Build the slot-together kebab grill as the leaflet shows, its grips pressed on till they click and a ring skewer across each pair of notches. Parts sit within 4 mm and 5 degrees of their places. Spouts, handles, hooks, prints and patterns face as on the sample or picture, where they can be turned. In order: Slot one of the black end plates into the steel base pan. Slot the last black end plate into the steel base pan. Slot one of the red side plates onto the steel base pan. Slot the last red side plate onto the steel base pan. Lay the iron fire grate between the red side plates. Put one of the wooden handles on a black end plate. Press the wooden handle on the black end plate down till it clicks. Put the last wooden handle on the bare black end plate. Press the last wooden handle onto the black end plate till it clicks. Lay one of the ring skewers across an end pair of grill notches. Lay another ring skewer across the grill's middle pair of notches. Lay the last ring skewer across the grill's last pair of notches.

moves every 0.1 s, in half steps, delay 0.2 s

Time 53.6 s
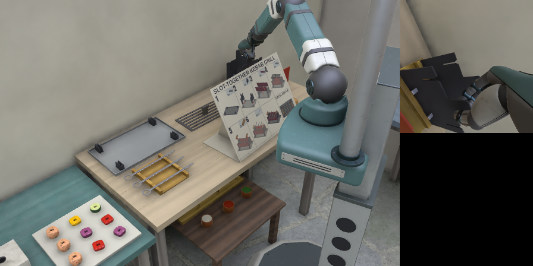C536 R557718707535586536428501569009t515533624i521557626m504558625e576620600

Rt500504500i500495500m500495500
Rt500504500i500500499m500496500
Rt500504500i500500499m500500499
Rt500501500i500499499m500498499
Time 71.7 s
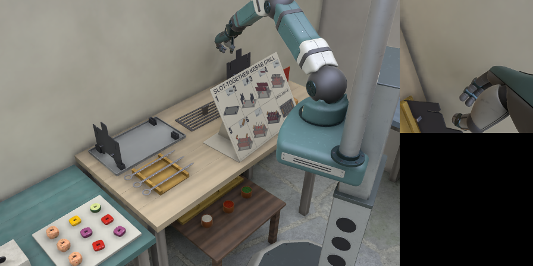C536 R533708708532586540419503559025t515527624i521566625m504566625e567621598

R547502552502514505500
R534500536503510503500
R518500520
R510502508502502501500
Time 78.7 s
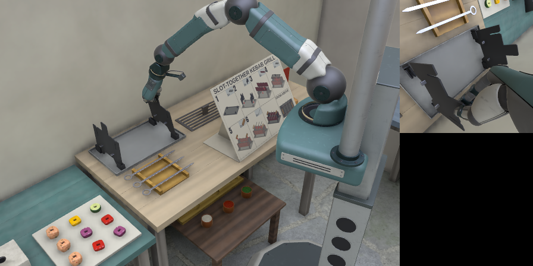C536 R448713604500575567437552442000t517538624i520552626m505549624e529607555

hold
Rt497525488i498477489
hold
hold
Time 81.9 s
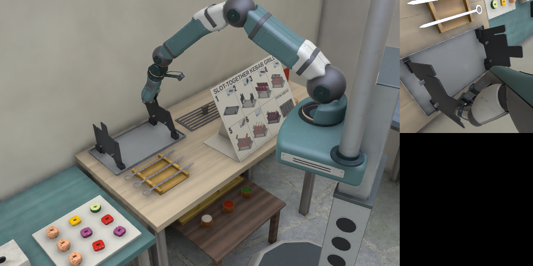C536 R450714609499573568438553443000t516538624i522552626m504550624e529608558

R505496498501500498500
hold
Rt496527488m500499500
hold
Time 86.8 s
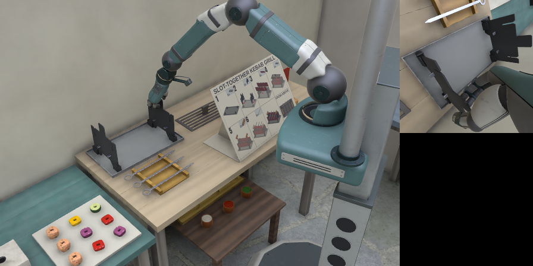C536 R456719613502573568430550449021t515529624i521566625m504565625e531607560

R500478500i500498500
R500460500
R500458500
R502476501
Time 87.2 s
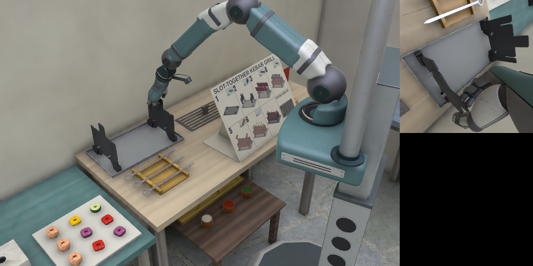C536 R456715613502573568430550449021t515529624i521565625m504565625e533605559

R502494501
hold
hold
hold
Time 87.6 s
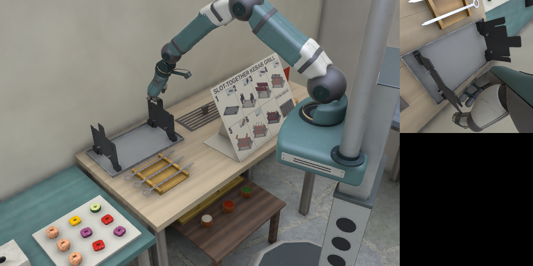C536 R456712613502573568430550449021t515529624i521564625m504565625e534603559

Ri501500500
hold
hold
R507486505500502500500
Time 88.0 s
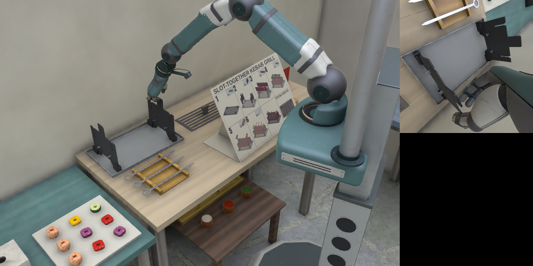C536 R456712613502573568430550449021t515529624i522564626m504565625e534603559

R513474511497506501500i499500500
R533474527497514501500
R555484546495522502500t500498500i499500499m500502500
R575494562493532502500
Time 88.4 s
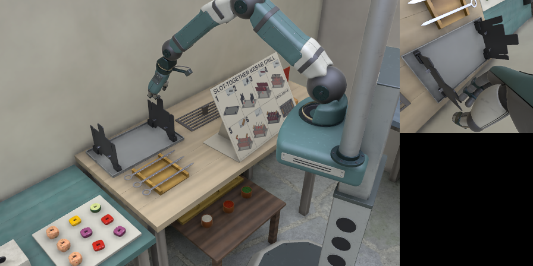C536 R460708615505574567428549451021t515529624i521565626m504565625e536601559

R588502573490538503500
R594510580490540503500
R598514581490542503500
R600518582490542503500
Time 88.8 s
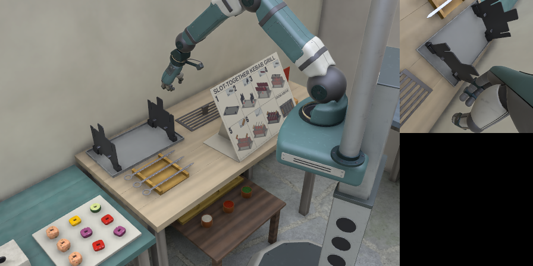C536 R477708629520578560416545469024t515527624i521566625m504566625e543598565

R602520583492542504500
R601520584492542504500
R599522584492542504500
R600524582492542504500
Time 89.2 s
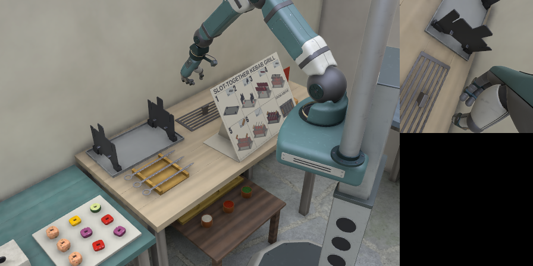C536 R501713647535583544409541496025t515527624i521566625m504566625e550600574

R602524581494542504500
R602524583494542504500
R602524583493542506500
R602524583495540507500
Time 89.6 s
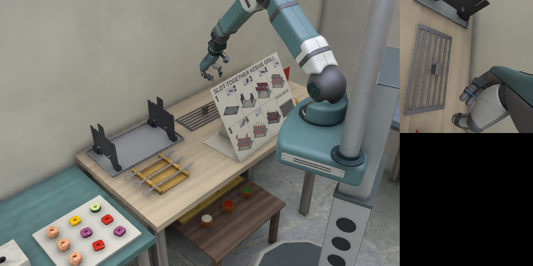C536 R519718662543585529410539519025t515527624i521566625m504566625e558605585

R602524581495540507500
R604524581495542507500
R602524581495542507500
R599524579495540507500
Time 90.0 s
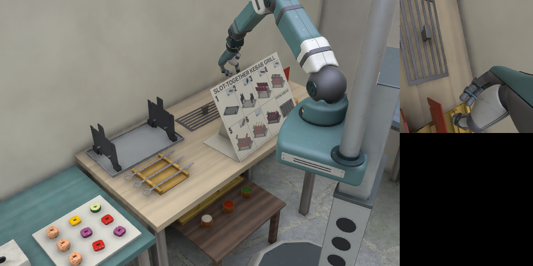C536 R543723680545589510419536547025t515527624i521566625m504566625e567614595

R594522573495538507500
R583520563498532506500
R569516551499526504500
R550512538499518504500
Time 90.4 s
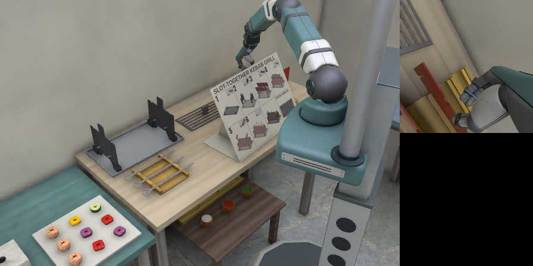C536 R559728692542591496431535564025t515527624i521566625m504566625e576626603

R535508526499512502500
R517504513
R507500505500502500500
hold
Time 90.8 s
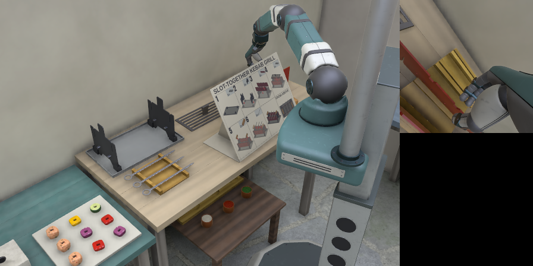C536 R567730698540591491437534570025t515527624i521566625m504566625e579634606

hold
R497512501
R496524500502500501500
R496532500
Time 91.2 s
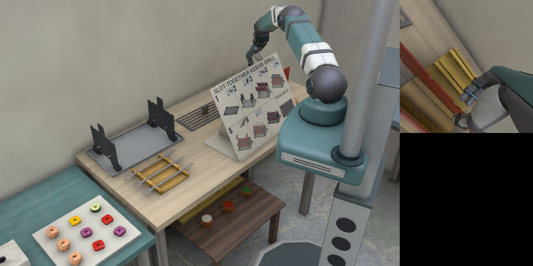C536 R567730698540591491437534570025t515527624i521566625m504566625e579635606

R497534501
R499536502
R500536500
R500532500
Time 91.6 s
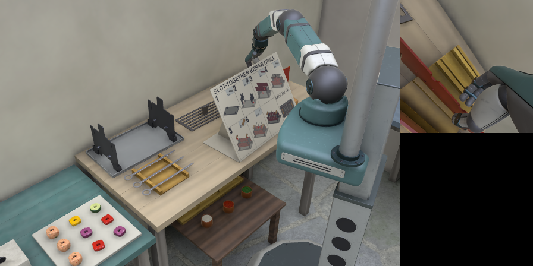C536 R566737699540591492437534570025t515527624i521566625m504566625e579640607

R500526500
R500514500
hold
hold
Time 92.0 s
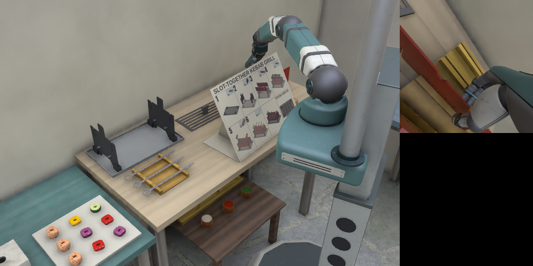C536 R566743699540591492437533570025t515527624i521566625m504566625e579644608

Rt500506500i500496500m500496500
hold
Rm500496500
Rt500505500i500496500m500496500
Rt500504500i500496500m500496500
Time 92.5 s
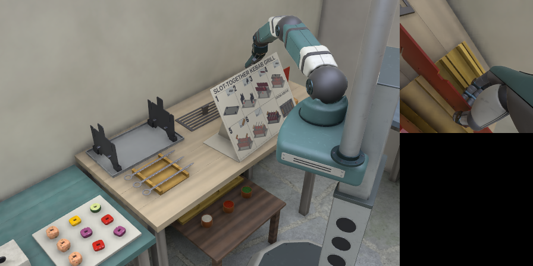C536 R566743699540591492437533570016t515532624i521563625m504563625e579644608

Rt500504500i500496500m500496500
Rt500505500i500496500m500495500
Rt500505500i500496500m500496500
Rt500505500i500496500m500495500
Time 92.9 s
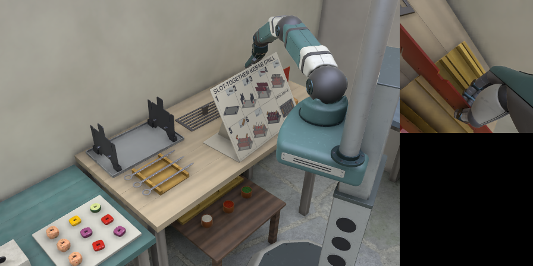C536 R566743699540591492437533570007t515537625i521558625m504558625e579644608

Rt500505500i500496500m500495500
Rt500502499i500499500m499500500
Rt501514495i500493497m500497498
Rt503525488i499485493m500493495
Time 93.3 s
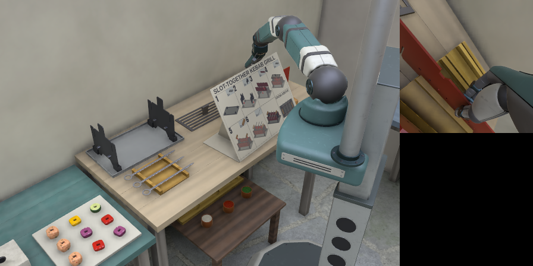C536 R566743699540591492437533570001t515539625i521556626m504555626e579644608

Rt504532484i499480490m501489494
Rt504530484
Rt504529485
hold
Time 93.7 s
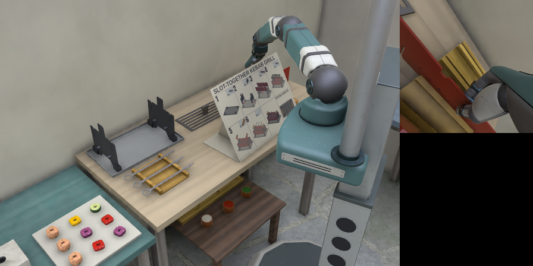C536 R566743699540591492437533570000t515542624i518555625m504555625e579644608

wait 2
R502496501
R502492501
R502484501
R502478501
R502476501
hold
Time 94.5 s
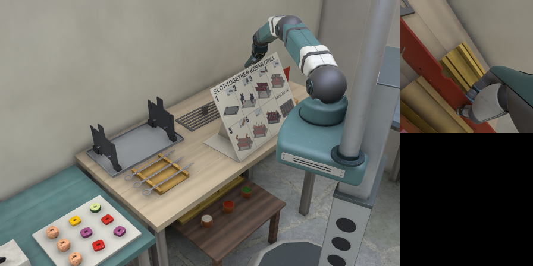C536 R566742699540591492437534570000t515542624i517554624m505555625e579642607

R502484501
hold
hold
R503478499t503528486
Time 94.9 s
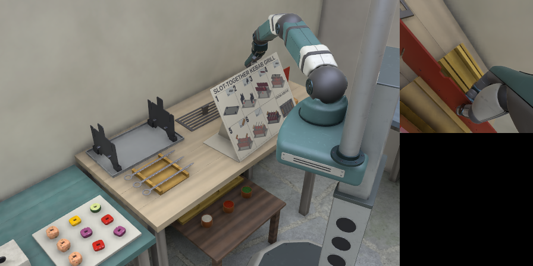C536 R566740699540591492437533570000t515542624i517554624m505555625e579641607

R501460498
R494438493t502526487i502482492m500490495
R482428485i502483492m500491495
R458422469501500503500t501524488i501483492
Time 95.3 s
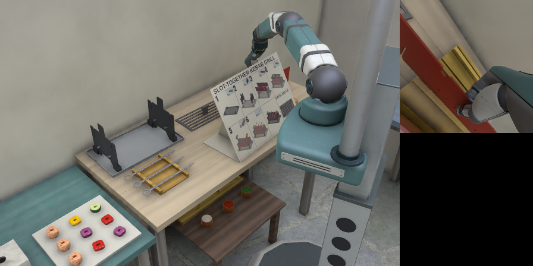C536 R566735699540591492437533570000t515543624i518555624m505554625e579636606

R435426452500502504500i497484493m500493496
R414430438502502507500
R404438432501502509500t498524489i496486494
R398446430499502508500
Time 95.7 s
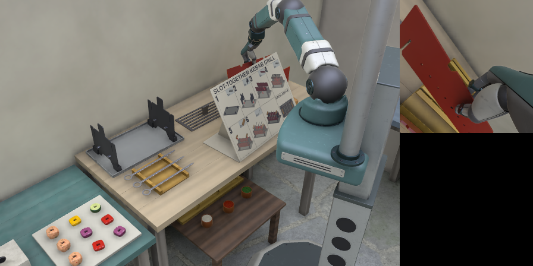C536 R553719690536593493437530571000t517543624i524554625m504555625e574619600

R399452428499502508500
R399456428500502511500
R397458428498502510500t499523489i497484493m501491496
R393460426498502510500
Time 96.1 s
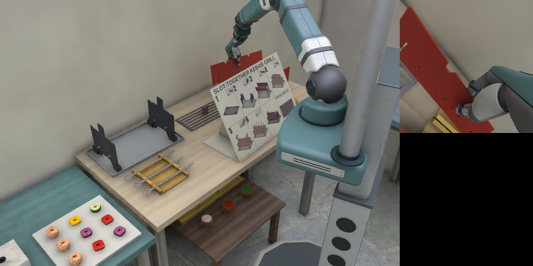C536 R532710675530595493435526572000t517543624i523555625m503555625e566607590

R393462426498500510500
R394464424498500510500
R395464427496502511500
R393466426496502511500
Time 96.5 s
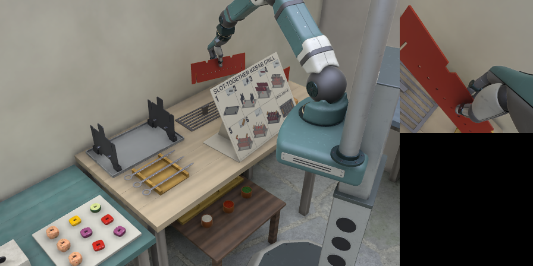C536 R513704662524597492434522572000t517543624i524555625m504555625e559600581

R393468426496502511500
R394468424496500511500
R394468424496500511500
R394470424496502511500
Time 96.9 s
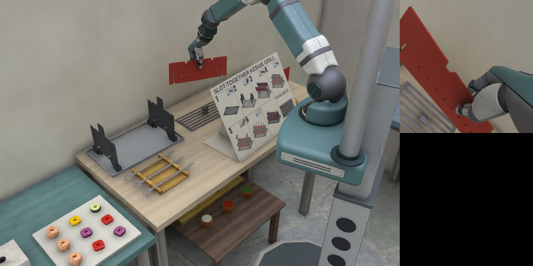C536 R491698647516598489433519572000t517543624i524555625m504555625e552597573

R393472426496502511500
R393474426494500511500
R394474424494500511500
R394476424494502511500
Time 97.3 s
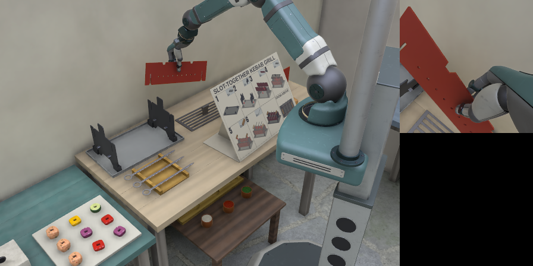C536 R466693630507599485432516572000t517543624i524555625m504555625e545598567

R396480425494502511500t498523489i496484492m501490495
R401488429494500511500
R407492434495500509500
R420500440495500509500
